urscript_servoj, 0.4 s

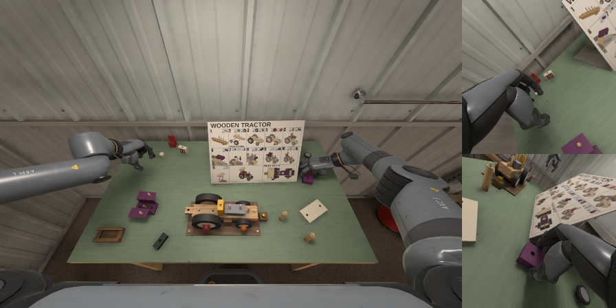R joints 50 47 -65 28 138 -74 -109, 564 -381 841, 1 16 -99, 20 97 16, 43, tips 17 16 123, 26 75 125, 6 76 124, -15 76 121. L joints 37 99 -68 124 45 -28 55, 520 346 1012, 0 -1 -100, -98 18 0, 28, tips 17 -16 123, 26 -77 125, 6 -44 75, -13 -40 66. Torso joints 777. Base. Head 0 50. Camera 126 1 1527, 64 0 -77, 0 -100 0
servoj([0.8641, 0.8181, -1.1285, 0.4948, 2.4055, -1.2934, -1.9069]) # right
rq_move(142) # right
set_thumb([0.017, 0.016, 0.123]) # right
set_index([0.026, 0.075, 0.125]) # right
set_middle([0.006, 0.076, 0.124]) # right
set_ring([-0.015, 0.076, 0.121]) # right
servoj([0.6498, 1.7356, -1.1888, 2.1579, 0.7908, -0.4895, 0.9621]) # left
rq_move(181) # left
set_thumb([0.017, -0.016, 0.123]) # left
set_index([0.026, -0.077, 0.125]) # left
set_middle([0.006, -0.044, 0.075]) # left
set_ring([-0.013, -0.040, 0.066]) # left
set_torso([0.777])
set_base([0.000, 0.000, 0.0000])
set_head([0.0016, 0.8725])

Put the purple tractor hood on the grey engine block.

servoj([0.8463, 0.9106, -1.1437, 0.6525, 2.4349, -1.2532, -1.8692]) # right
rq_move(181) # right
set_thumb([0.019, 0.045, 0.117]) # right
set_index([0.025, 0.060, 0.122]) # right
set_middle([0.006, 0.067, 0.122]) # right
set_ring([-0.015, 0.073, 0.120]) # right
servoj([0.6484, 1.7392, -1.1885, 2.1605, 0.7887, -0.4874, 0.9645]) # left
rq_move(179) # left
set_ring([-0.013, -0.040, 0.067]) # left
set_base([0.000, 0.000, 0.0002])
set_head([0.0016, 0.8736])
